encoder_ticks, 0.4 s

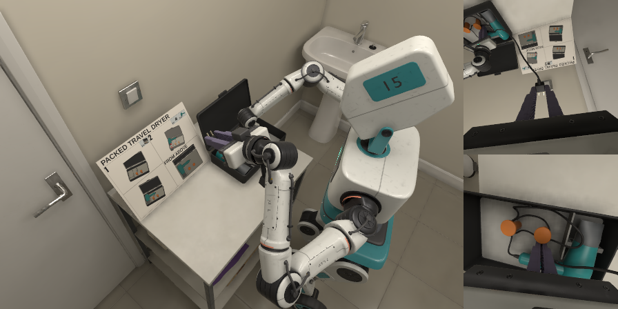R joints 108 9 -125 76 111 -72 71, 521 -91 28, 2 -15 -99, 21 97 -14, 3. L joints 108 63 -51 111 88 -85 30, 500 247 470, 81 -32 -49, 37 93 0, 23. Torso joints 314. Base. Camera 220 748 1106, 26 -57 -78, -90 -43 2
3273,2148,630,2918,3309,1231,2852,3,3275,2761,1463,3308,3049,1081,2391,23,314,0,0,2048

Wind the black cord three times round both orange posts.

3268,2161,622,2932,3267,1144,2857,0,3298,2699,1458,3313,3046,1059,2437,0,314,0,0,2048
